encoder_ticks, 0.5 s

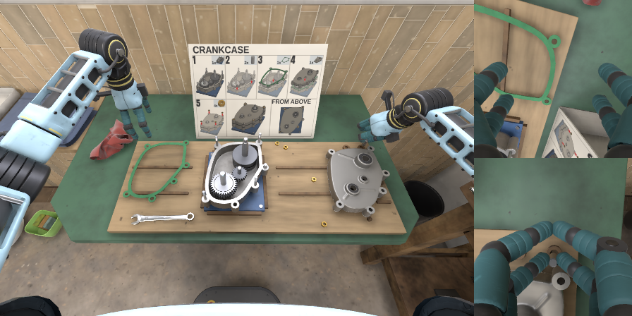R joints 43 58 -46 79 -117 64 -79, 590 -417 74, 41 2 -91, 3 -100 0, 0, tips 19 -7 130, 19 7 130, -19 11 131, -19 -11 131. L joints 60 33 -46 69 -124 103 35, 580 280 140, 0 0 -100, 97 23 1, 85, tips 18 51 131, 19 -51 131, -19 -50 131, -19 51 131. Torso joints 788. Base. Head 0 55. Camera 127 -1 607, 57 0 -82, 0 -100 0
2540,2711,1522,2946,718,2771,1153,0,19,-7,130,19,7,130,-19,11,131,-19,-11,131,2736,2426,1529,2831,640,3225,2445,85,18,51,131,19,-51,131,-19,-50,131,-19,51,131,788,0,0,2048,2048,2675

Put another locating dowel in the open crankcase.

2552,2771,1537,3109,739,2846,1212,0,19,-5,129,19,4,129,-19,6,129,-19,-7,129,2735,2426,1530,2832,641,3225,2446,85,18,50,131,19,-50,131,-19,-50,131,-19,50,131,788,0,0,2048,2049,2674
